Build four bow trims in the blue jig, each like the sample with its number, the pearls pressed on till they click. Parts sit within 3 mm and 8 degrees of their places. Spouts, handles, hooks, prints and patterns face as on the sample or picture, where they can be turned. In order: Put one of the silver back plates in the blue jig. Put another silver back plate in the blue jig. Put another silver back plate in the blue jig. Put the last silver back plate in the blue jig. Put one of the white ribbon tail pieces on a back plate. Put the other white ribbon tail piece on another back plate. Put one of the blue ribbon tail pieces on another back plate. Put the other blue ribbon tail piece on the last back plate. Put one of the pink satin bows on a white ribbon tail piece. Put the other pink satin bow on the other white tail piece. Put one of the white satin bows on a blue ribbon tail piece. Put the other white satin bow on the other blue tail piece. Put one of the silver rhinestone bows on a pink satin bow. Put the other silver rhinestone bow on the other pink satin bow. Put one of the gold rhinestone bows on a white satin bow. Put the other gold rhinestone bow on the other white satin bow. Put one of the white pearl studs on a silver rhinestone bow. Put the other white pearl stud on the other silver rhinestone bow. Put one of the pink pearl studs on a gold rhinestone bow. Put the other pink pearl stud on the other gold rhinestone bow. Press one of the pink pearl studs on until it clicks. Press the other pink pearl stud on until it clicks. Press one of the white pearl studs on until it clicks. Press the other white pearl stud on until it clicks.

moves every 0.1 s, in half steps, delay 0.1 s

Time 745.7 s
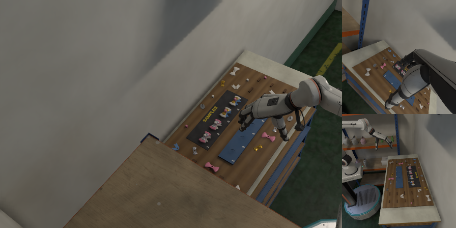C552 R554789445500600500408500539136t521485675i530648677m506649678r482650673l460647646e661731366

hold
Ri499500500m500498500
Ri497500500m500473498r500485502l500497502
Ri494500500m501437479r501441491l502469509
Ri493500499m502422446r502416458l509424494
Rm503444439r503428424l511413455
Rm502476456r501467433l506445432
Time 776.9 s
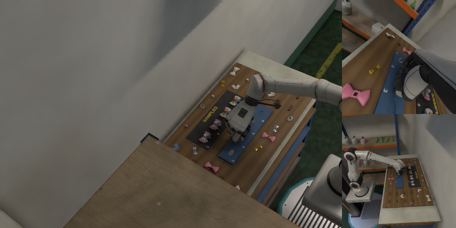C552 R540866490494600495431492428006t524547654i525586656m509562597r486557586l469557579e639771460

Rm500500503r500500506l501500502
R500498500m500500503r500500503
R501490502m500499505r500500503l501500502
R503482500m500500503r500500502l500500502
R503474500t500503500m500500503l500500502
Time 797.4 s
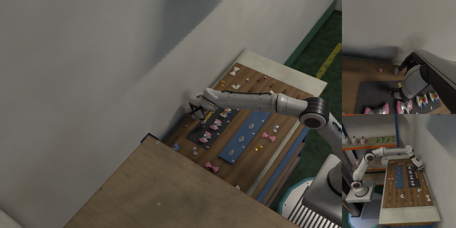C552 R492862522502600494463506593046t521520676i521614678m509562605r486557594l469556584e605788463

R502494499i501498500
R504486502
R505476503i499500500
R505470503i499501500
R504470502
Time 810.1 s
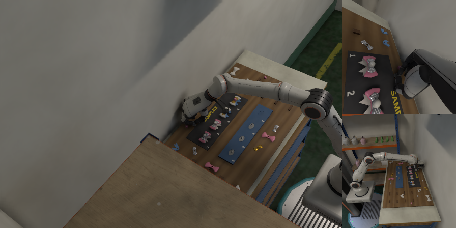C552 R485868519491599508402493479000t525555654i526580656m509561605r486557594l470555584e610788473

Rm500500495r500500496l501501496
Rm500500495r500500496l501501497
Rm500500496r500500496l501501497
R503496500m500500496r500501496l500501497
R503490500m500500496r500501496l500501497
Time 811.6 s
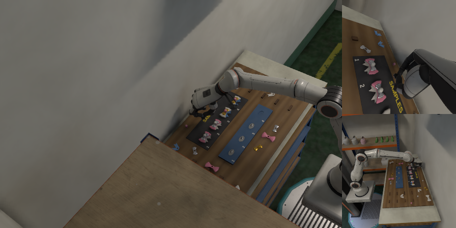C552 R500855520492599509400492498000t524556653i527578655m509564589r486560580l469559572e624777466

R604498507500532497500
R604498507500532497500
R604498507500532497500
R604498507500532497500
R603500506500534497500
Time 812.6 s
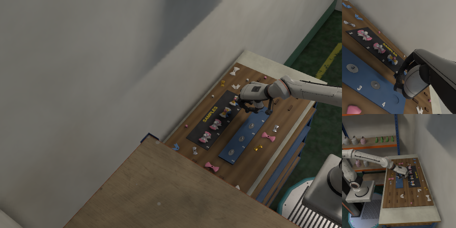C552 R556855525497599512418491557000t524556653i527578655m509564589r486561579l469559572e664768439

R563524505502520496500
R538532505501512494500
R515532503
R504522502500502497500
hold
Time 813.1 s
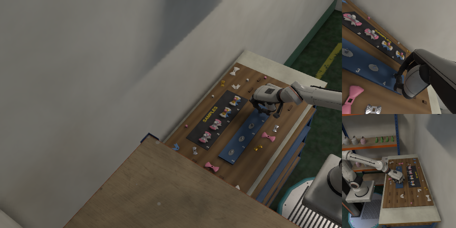C552 R570861526500599512428492569000t524556653i527578655m509564589r486561579l469559572e670769433

hold
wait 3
R500500500
hold
R500500500
hold
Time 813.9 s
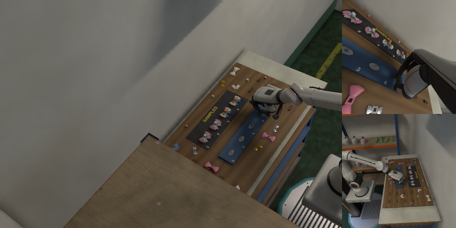C552 R570863526501599513428492569000t524556653i527578655m509564589r486561579l469559572e670769434

hold
R502506499501500489500
R502512496505502481500
R500512497504502486500
R502506499t503509496
R500504500
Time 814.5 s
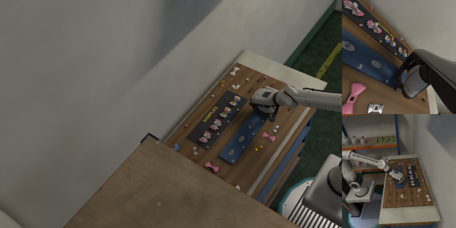C552 R570865526510598515428497570000t524556653i527578655m509564589r486561579l469559572e668768436

R500504500
R499502498
R499502498500500503500
R499504498495500507500
R501504502493500511500
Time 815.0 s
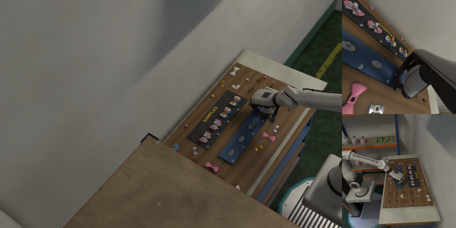C552 R570865525509599514428496570000t525556654i527578655m509564589r486561579l469559572e668768436

R503504503493502511500
R504504502493502511500
R504504502
hold
hold
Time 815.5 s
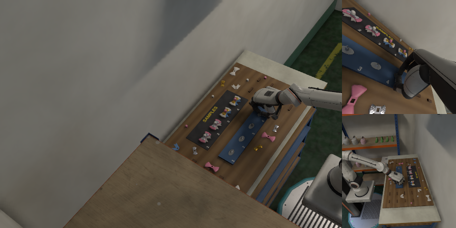C552 R570866525501600509429494570000t526556654i527578655m509564589r486561579l469559572e668768435

R503498500
R503492500
R501488502
R500486500
R500490500
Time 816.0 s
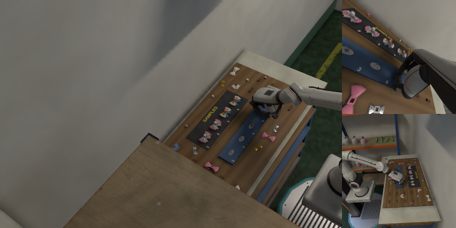C552 R570864525501600509429494570000t526556654i527578655m509564589r486561579l469559572e669768434

hold
hold
hold
R502502499505500493500
R502504499509500485500
R502504499512498483500
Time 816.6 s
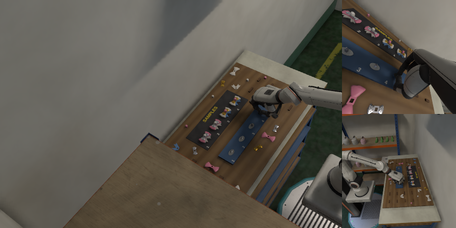C552 R570863525503599511429495570000t526556654i527578655m509564589r486561579l469559572e669768434

R501504502510498484500
R501504502507500489500
R500506500
hold
R500504497
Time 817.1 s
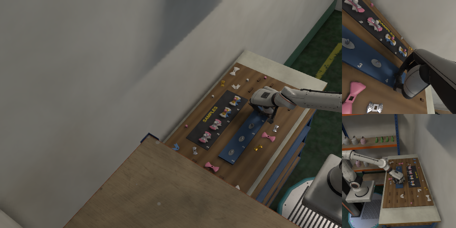C552 R571865526514597518428498570000t526556654i527578655m509564589r486561579l469559572e667768437

R499502498500500503500
R499504498498500504500
R499504498496500508500
R500502500493500511500
R503504500493500511500
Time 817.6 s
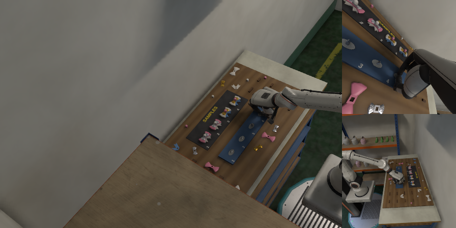C552 R570866526511598516428496570000t525556654i527578655m509564589r486561579l469559572e667768437

R504504502495500509500
R503502500498500507500
hold
hold
Rt501507497i501493497
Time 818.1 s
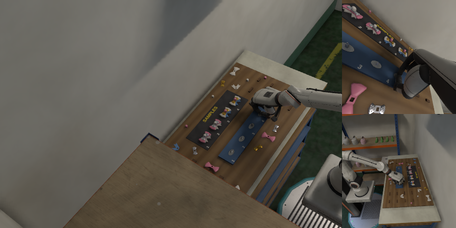C552 R570866526504599513429494570000t525556654i527578655m509564589r486561579l469559572e668768435

Rt500502499i500497499
R500500500t500499500i500501500
Rt500499500
R502498499t500498500i500502500
R502496499t501498500i500502500
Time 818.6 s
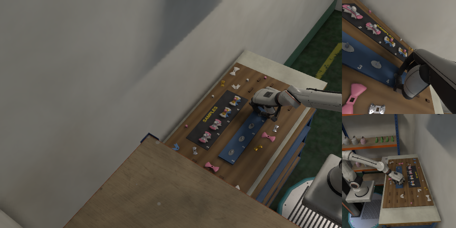C552 R570866526504599513429494570000t525555654i526579656m509564589r486561579l469559572e668768435

R501490502t500494500i499506500m500499503r500499502l500499502
R501484502i499506500m500499508r500500505
R501478502i499504501m500499508r500499506l501497507
R501474502498502501500m500500509r500495507l501498504
R507468512497508503500t500499501m500500503r500497508l501498508
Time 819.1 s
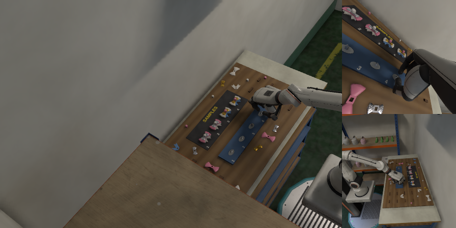C552 R570863526504599513429494570004t524549654i525586656m509563595r486561584l469558575e669769434

R513464525498516504500m500500503
R519470539497524505500m500500503r500501504l501499505
R525482547495530507500r500500503
R528492550495532507500m500500503l501500502
R528496550497532505500m499500503
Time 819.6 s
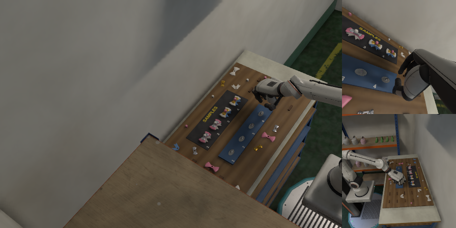C552 R574856533501600509442493581005t524548655i525586657m509562601r486558593l470555583e668768434

R526498551497532505500l500500501
R526502551497532505500m500500502
R528506550495532504500m500500502
R528512550494532505500
R525522547495532504500
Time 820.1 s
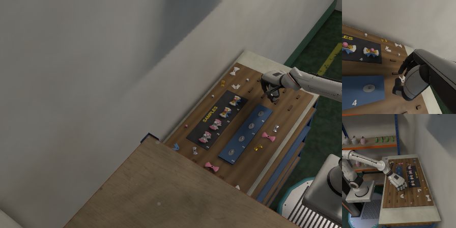C552 R581856547497600503470496595005t524548655i525586657m509562605r486557594l470555585e663768438

R520532538495528504500
R513538523497518503500
R508536509500510500500
R501522502
R500506500
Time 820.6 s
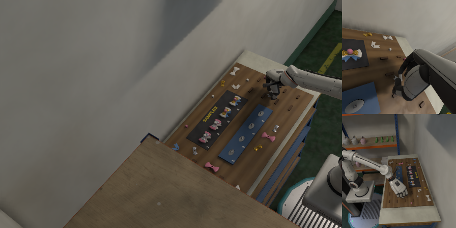C552 R585864555493600499491500600005t524548655i525586657m509562605r486557594l470555585e657767445

hold
hold
R501506502
R501514504
R501518504
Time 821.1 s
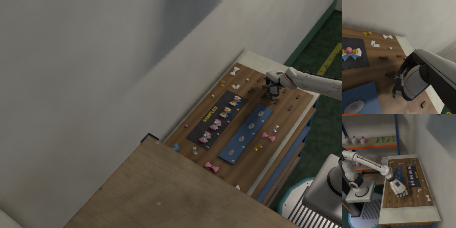C552 R585865555494600501491499600005t524548655i525586657m509562605r486557594l470555585e657767446

R501516502
R502512499
R502508499
hold
hold
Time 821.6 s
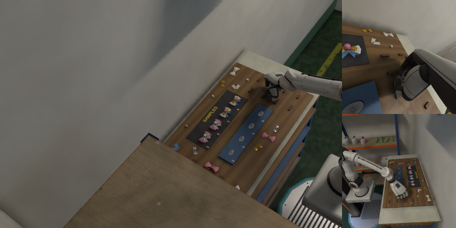C552 R585869556494600501491499600005t524548655i525586656m509562605r486557594l470555585e656767447

Rt500505500i500495500
R499500498
hold
Rt500503500i501495500
R502500499t500498500i501495500
Rt500500499i500499499
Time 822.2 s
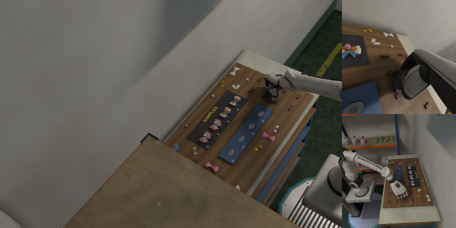C552 R585869556494600501491499600000t524552655i526582657m509562605r486557594l470555585e656767447

Rt500503498i500497498m500500497r500500497l501501498
Rt501506497i500497497m500499495r500500496l501501496
Ri501496498r500500496
R500498500t501507497i501495498m500500495r500500496l501501496
R500492500m500500495r500500496l501501496
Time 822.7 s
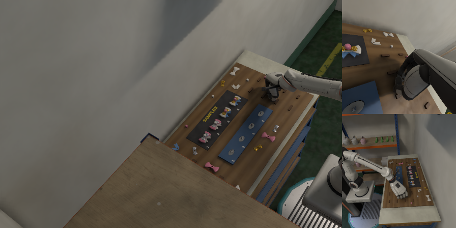C552 R585869556494600500491499600000t524551655i526581656m509561601r486557590l470556581e656767447

R500484500r500500496
R502474499m500500496r500501496l500501497
R500470497500496500500m500500496r500501496l500501497
R496462493502486499500
R491458486502476499500i501494497m500501496r499501496l500501497
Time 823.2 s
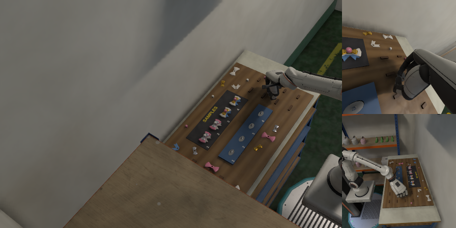C552 R585865556494600501490499599000t524552654i526582657m509562594r486558584l470558576e657767445

R485462479502470499500
R483474473502466499500
R482482468502464499500m500502498r500502498l500501499
R481488467500464500500
R479492465500466500500
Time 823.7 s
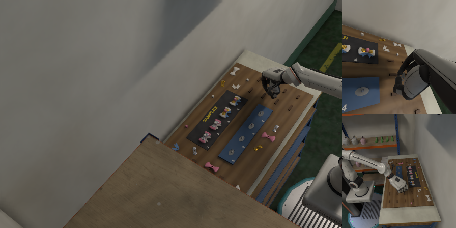C552 R581856549496600501462497593000t524552654i526582657m509563590r486559580l469559573e661767440

R479496465500466500500
R478498464500464500500
R476500465498464501500
R476502465498464501500
R479502465498464501500
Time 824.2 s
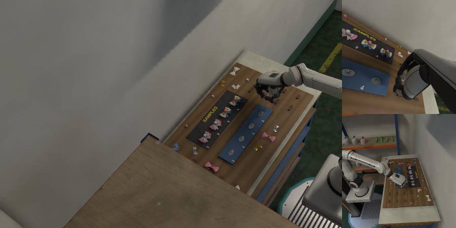C552 R575855540497600501434497575000t524552654i526582657m509564589r486560580l469560572e663768438

R481500464499464498500
R479500465499466498500
R476502465497466500500
R478502464497466500500
R478500464498464501500
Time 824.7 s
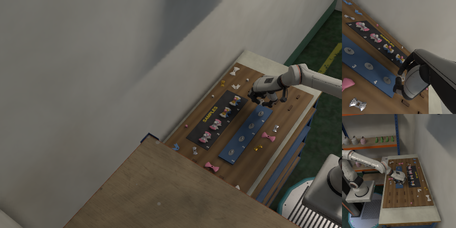C552 R569855530498600501413498549000t524552654i526582657m509564589r486560580l469560572e662768439

R478500464498464501500
R479502465497464500500
R479502465496464498500
R478500467499466498500
R478500464499466498500
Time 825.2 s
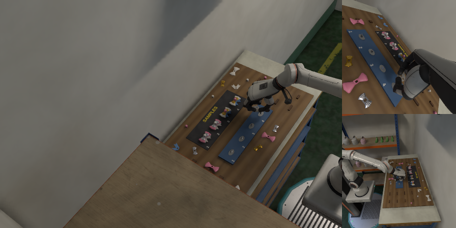C552 R563855521499600500401499517000t524552654i526582657m509564589r486560580l469560572e660767442

R478500464497464500500
R479500465497464500500
R479502465497466500500
R479500465497466500500
R478500467496466498500
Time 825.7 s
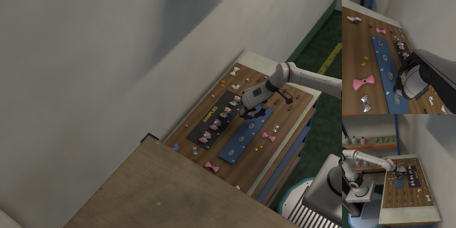C552 R557855511500600501401500483000t524552654i526582657m509564589r486560580l469560572e655767447

R476500465496464498500
R479500465499464498500
R479500465499466498500
R479500465497466500500
R479500465496466498500
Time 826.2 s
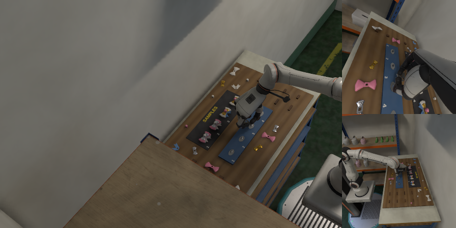C552 R551855501502600500413502452000t524552654i526582657m509564589r486560580l469560572e649768453

R479500465496464498500
R478500464497464500500t502506498r499501499
R478500467497466500500
R479498465497466497500
R479500465497466497500
